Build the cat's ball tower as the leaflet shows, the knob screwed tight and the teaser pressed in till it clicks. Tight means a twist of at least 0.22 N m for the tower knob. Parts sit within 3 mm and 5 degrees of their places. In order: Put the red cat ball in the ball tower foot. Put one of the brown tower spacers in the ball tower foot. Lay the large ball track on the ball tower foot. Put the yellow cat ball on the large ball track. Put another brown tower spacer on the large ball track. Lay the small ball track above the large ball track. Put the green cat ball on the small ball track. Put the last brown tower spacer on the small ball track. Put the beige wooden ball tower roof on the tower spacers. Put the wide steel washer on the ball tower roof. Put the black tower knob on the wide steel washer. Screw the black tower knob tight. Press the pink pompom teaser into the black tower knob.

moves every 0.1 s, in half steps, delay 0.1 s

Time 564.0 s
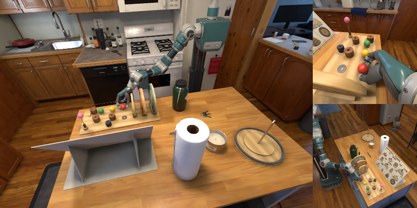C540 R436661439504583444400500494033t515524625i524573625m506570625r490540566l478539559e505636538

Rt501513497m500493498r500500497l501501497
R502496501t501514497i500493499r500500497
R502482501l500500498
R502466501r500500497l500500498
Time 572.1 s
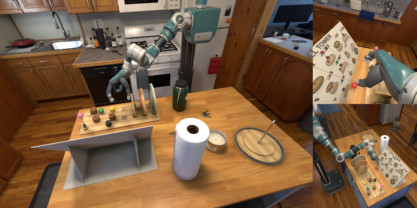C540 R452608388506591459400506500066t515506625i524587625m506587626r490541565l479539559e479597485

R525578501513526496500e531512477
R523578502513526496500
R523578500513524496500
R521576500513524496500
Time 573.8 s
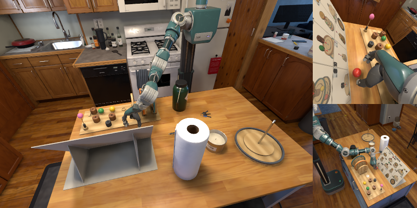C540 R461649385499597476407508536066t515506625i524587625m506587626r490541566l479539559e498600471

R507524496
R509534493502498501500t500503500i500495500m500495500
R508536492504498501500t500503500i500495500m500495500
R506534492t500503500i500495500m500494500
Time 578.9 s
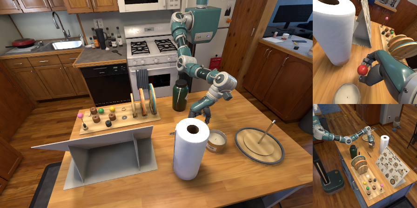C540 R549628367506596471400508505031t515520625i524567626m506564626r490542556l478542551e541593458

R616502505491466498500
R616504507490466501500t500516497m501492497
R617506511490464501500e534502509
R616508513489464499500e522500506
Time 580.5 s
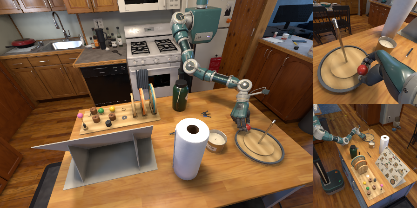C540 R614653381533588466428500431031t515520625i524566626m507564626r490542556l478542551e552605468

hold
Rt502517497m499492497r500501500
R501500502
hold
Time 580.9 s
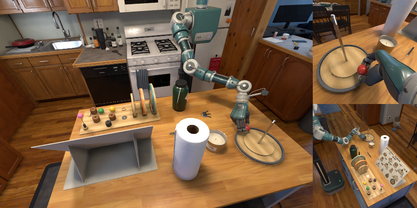C540 R614654381533588466428500431031t515520625i524566626m507564626r490543556l478542551e552605469

R502502501500498500500
R502510501e505492495
R502516501e506490492
R502516501e506490492
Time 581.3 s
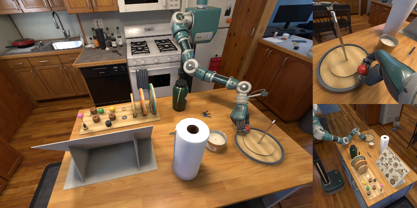C540 R615656380533588466428500430031t515520625i524567626m506564626r490543556l478542551e553604468

R503514503e507492494
R501512504e505490495
R501508504e505492495
R501502502
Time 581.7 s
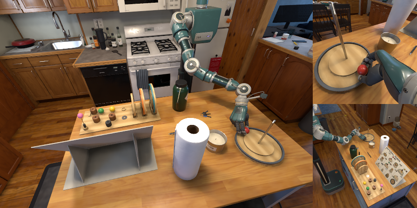C540 R615659380533588466428500430031t516520625i524567626m506564626r490543556l478542551e553603467

hold
hold
Rt500513498i499493498m500494498
R501500502500502500500t500504499i500498499m500498499
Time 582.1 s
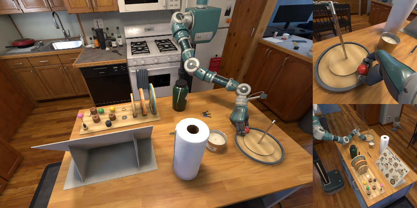C540 R615659380533588466428500430031t516520625i524567626m506564626r490543556l478542551e553603467

Rt500499500i500501500m500501500
Rt500499500i500502500m500502500
R501496504t500499500i500502500m500502500
R501490504t500498500i500503500m500503500
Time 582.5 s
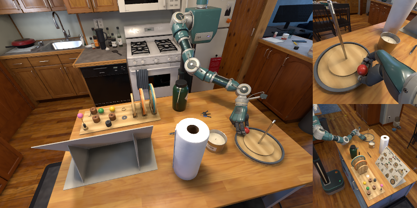C540 R615659380533588466428500431035t516518625i524568626m506565626r490543556l478542551e553602467

R499480504t500495500i500507500m500507500r500499501l500499501
R499470502t500491500i500512500m500514500r500500503
R498456499t500488500i499515500m500518500r500498506l501498505
R498444492t499487500i499515500m500518500r500499503l501499503
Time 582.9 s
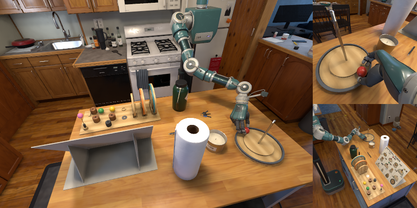C540 R614654380533588466428500431050t516511625i524577626m507576626r490543558l478541552e551602466

R497434480t499492500r500498506l501499506
R495426468t500498500
R491414455r500499505l500499504
R487410447498502501500r500500502l500500502e509444466
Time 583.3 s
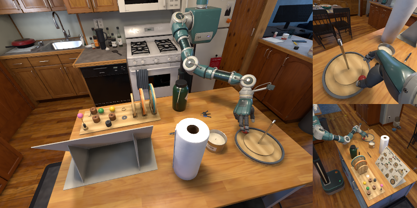C540 R613641375533588466428500431073t515502625i523590626m507590626r490540564l479540558e550599463

R482406443r500500501e509438464
R476406442498504501500
R467408443
R460410445
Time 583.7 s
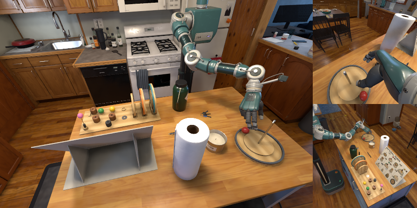C540 R609622363532588465426500433072t515503625i523590626m507590626r490540566l479539559e551587456

R449414444499502498500
R441420446498504499500
R432426451
R425430455498504501500
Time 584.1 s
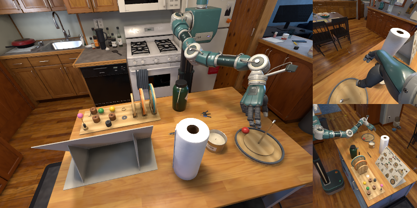C540 R598605351532588464425500434072t515503625i523590626m507590626r490540566l479539559e550576452

R416438459
R409446463498504501500
R402454469e453470488
R399460472498504499500e449472489
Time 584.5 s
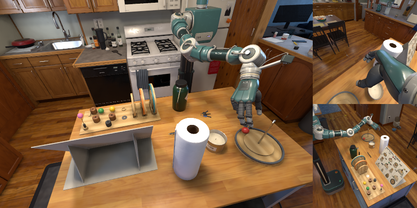C540 R580593342531588463424500436072t515503625i523590626m507590626r490540566l479539559e543569448

R394464478
R393470482500504500500
R390474487498504501500
R389478490
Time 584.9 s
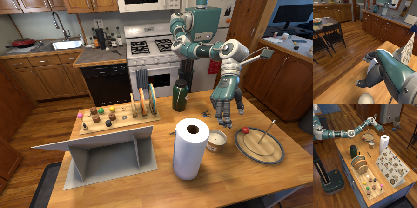C540 R555586336530587462422500438072t515503625i523590626m507590626r490540566l479539559e529564447

R388486494498502501500
R387486496498504501500
R388490500
R387490505499504498500
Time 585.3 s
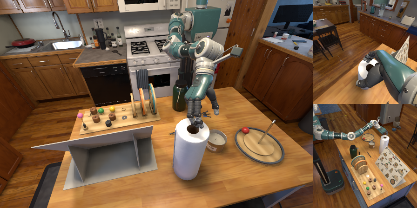C540 R532584334530587460421499439072t515503625i523590626m507590626r490540566l479539559e517564448

R386494509499504498500
R385494513498504501500e442492514
R387498519498504501500
R388498523498504501500
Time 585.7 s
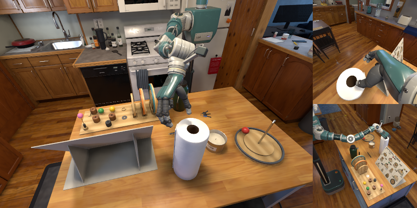C540 R511583335529587459419500441072t515503625i523590626m507590626r490540566l479539559e508564451

R392500528
R393500534498502501500
R393504542498504501500
R398504550
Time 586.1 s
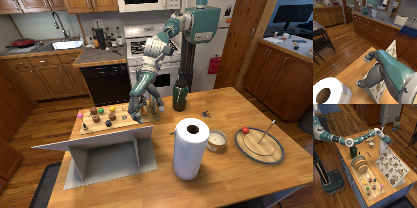C540 R488584340529586458418500443072t515503625i523590626m507590626r490540566l479539559e495565456

R402506557500504500500
R406506566500504500500
R415508574e429512564
R421510580498502501500e423508574
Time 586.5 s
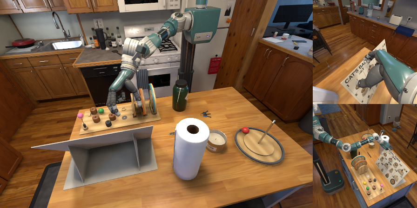C540 R467586351528586457417500445072t515503625i523590626m507590626r490540566l479539559e482569466

R427512589
R433514594500502500500
R442518597499504498500
R449522599
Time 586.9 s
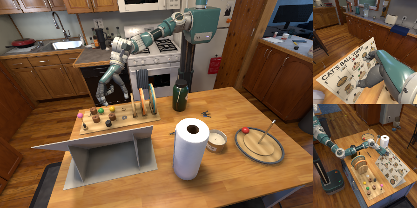C540 R452590369527586456415499447072t515503625i523590626m507590626r490540566l479539559e465570484

R454524602
R458526601
R463534598502502499500e471336583
R465542597e497342555
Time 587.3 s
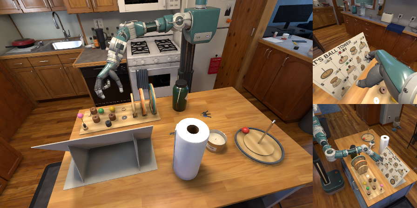C540 R441596389527585455415499448072t515503625i523590626m507590626r490540566l479539559e452554506

R456548595e509384539
R451556593501502498500
R447564585
R447570577500504500500
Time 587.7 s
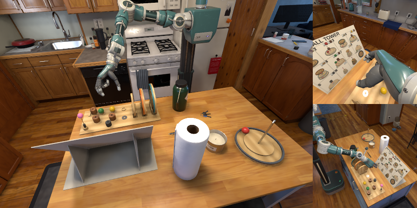C540 R430607410527585454414500450072t515503625i523590626m507590626r490540566l479539559e452527517

R450574566
R457572554500502500500
R474548532
R491520513
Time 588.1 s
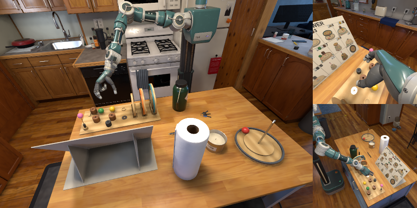C540 R421620420526585454413500451072t515503625i523590626m507590626r490540566l479539559e451531519

hold
hold
R505498505
hold
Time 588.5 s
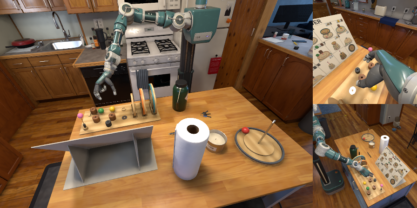C540 R421621420526585454413500451072t515503625i523590626m507590626r490540566l479539559e451532519

R498514507
R487544514500502500500
R485562514
R490558507
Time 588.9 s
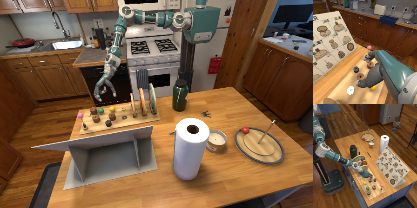C540 R419627421526585454413500451072t515503625i523590626m507590626r490540566l479539559e450535519

R499538502
R502518501
hold
hold
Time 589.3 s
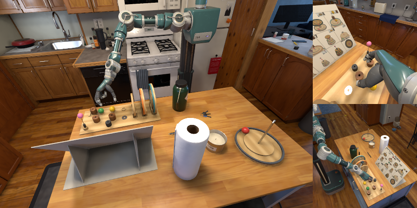C540 R418634421526585454413500451072t515503625i523590626m507590626r490540566l479539559e449542518

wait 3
R505500503
R507502502
hold
hold
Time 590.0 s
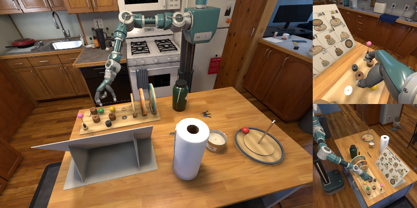C540 R418634421526585454413500451072t515503625i523590626m507590626r490540566l479539559e449542518

hold
R503504503
R503516503e501522496
R503534503e501540498
R504548505e499554498
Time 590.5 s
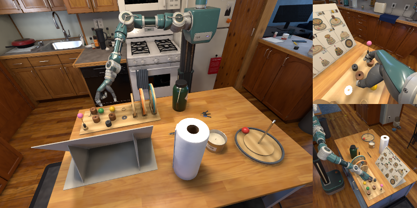C540 R418635421526585454413500451072t515503625i523590626m507590626r490540566l479539559e449544518

R504550505e499554496
R503546503e500548494
R503534503e501540496
R503518503e501524498
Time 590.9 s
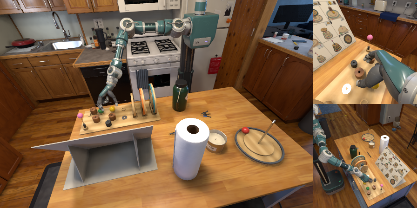C540 R418645421526585454413500451072t515503625i523590626m507590626r490540566l479539559e449554518

Re501510496
hold
hold
hold
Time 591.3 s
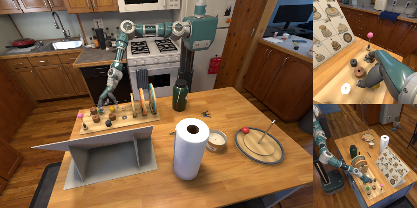C540 R418648421526585454413500451072t515503625i523590626m507590626r490540566l479539559e449556518

R504518501i500499500m500498500
R507534496498502501500t500503500i500496500m500495500
R510546491499502502500
R509544487i500496500m500495500
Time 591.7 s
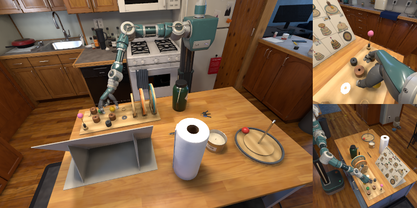C540 R419651420525585454413500451070t515504625i523589626m507589626r490540566l479539559e449559517

R511538489t499503500i500496500m500495500
R510524491t499503500i500496500m500495500
R505510496i500496500m500494500
R502502499t500503500i500495500m500494500
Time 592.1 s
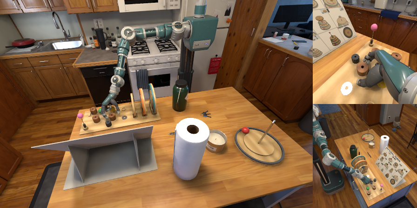C540 R420659417524585454412499452060t515508625i523583626m506582626r490540566l479539559e450565512

Rt500503500m500494500
Rt500503500i500495500m500494500
Rt500503500i500495500m500494500
Rt500503500i500495500m500494500
